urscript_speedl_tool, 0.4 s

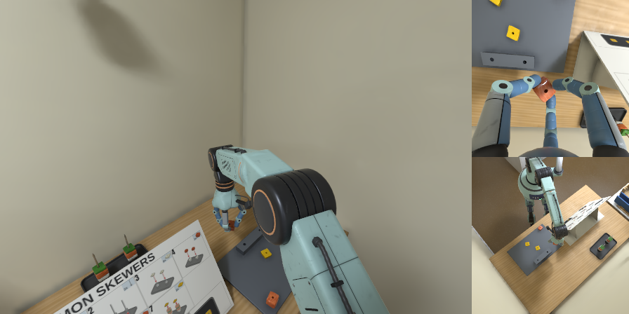R -24 557 549, 7 99 -13, -92 1 -39, 26, tips 0 -26 146, 11 6 142, -20 13 146. Base. Camera 738, 0 47 88, 100 0 0

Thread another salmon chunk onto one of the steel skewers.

speedl(in_tool([-0.106, 0.036, -0.094, -0.12, -0.31, 0.59]), a=5)
rq_move(235)
set_thumb([0.000, 0.000, 0.000])
set_index([0.000, 0.000, 0.000])
set_middle([0.000, 0.000, 0.000])
set_base([0.000, 0.000, 0.000])
